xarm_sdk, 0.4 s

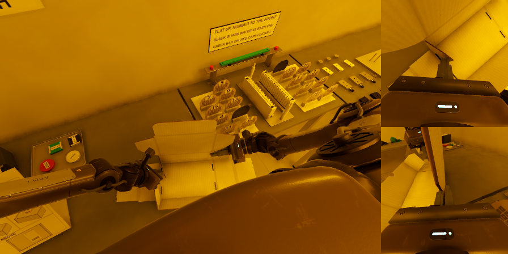R 372 -282 71, 38 87 -30, 91 -40 -1, 2. L 405 -48 60, 17 -47 -87, -93 -37 2, 0. Base. Camera 118 -37 787, 48 -26 -84, -47 -88 0
right.set_servo_cartesian([372.2, -282.0, 70.8, -177.9, -72.3, 64.1])
right.set_gripper_position(19)
left.set_servo_cartesian([405.3, -48.3, 60.2, 178.7, -29.9, -67.7])
left.set_gripper_position(0)
base.move(0.0, 0.0, 0.0)

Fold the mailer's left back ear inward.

right.set_servo_cartesian([372.6, -281.8, 71.2, -178.6, -72.2, 64.5])
right.set_gripper_position(0)
left.set_servo_cartesian([409.4, -98.4, 59.1, 186.8, -33.7, -66.5])
